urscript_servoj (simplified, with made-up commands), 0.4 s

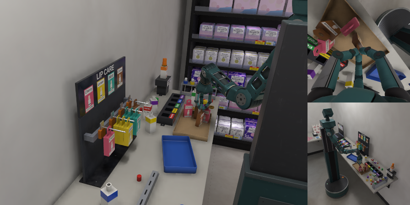R joints -45 22 85 -20 -72 -149, 442 318 123, 0 0 -100, -97 -25 0, 0, tips 0 -7 151, 9 5 153, -7 4 152. Torso joints 832. Base. Camera -860 232 708, 88 25 -41, 29 -96 5
servoj([-0.7932, 0.3800, 1.4842, -0.3484, -1.2600, -2.5996])
rq_move(254)
set_thumb([0.000, -0.007, 0.151])
set_index([0.009, 0.005, 0.153])
set_middle([-0.007, 0.004, 0.152])
set_torso([0.832])
set_base([0.000, 0.000, 0.0000])

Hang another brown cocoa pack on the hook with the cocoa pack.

servoj([-0.7933, 0.3893, 1.5345, -0.3426, -1.3159, -2.6205])
rq_move(255)
set_thumb([0.000, -0.001, 0.148])
set_index([-0.005, -0.003, 0.145])
set_middle([0.002, -0.001, 0.147])
set_base([0.000, 0.000, -0.0001])
